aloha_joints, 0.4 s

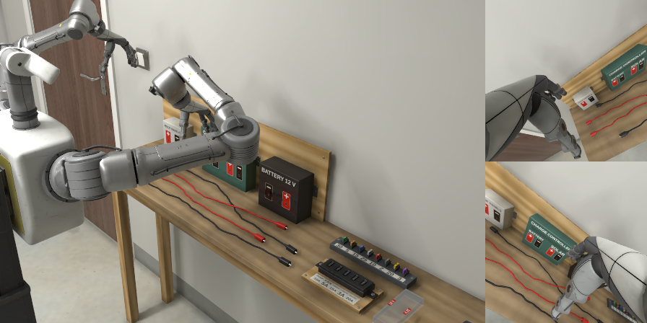R joints 85 46 -53 109 -117 100 -106, 571 -47 1133, 0 0 -100, 100 0 0, 104, tips 9 -10 133, 25 112 135, 7 113 135, -11 113 131. L joints 69 87 -29 124 88 -93 55, 554 353 1277, 0 0 -100, -100 0 0, 104, tips 9 10 133, 25 -112 135, 6 -113 135, -11 -113 131. Torso joints 727. Base. Camera -438 -1308 1859, 62 64 -45, 72 -69 1
[1.204, 1.523, -0.499, 2.170, 1.530, -1.624, 0.957, 1.00, 0.009, 0.010, 0.133, 0.025, -0.112, 0.135, 0.006, -0.113, 0.135, -0.011, -0.113, 0.131, 1.488, 0.796, -0.917, 1.911, -2.035, 1.746, -1.848, 1.00, 0.009, -0.010, 0.133, 0.025, 0.112, 0.135, 0.007, 0.113, 0.135, -0.011, 0.113, 0.131, 0.727, 0.000, 0.000, 0.000]

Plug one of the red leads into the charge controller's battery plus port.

[1.206, 1.522, -0.499, 2.171, 1.529, -1.625, 0.958, 1.00, 0.009, 0.010, 0.133, 0.025, -0.112, 0.135, 0.006, -0.113, 0.135, -0.011, -0.113, 0.131, 1.490, 0.753, -0.938, 1.920, -2.055, 1.754, -1.801, 1.00, 0.009, -0.010, 0.133, 0.025, 0.112, 0.135, 0.007, 0.113, 0.135, -0.011, 0.113, 0.131, 0.727, 0.000, 0.000, 0.000]
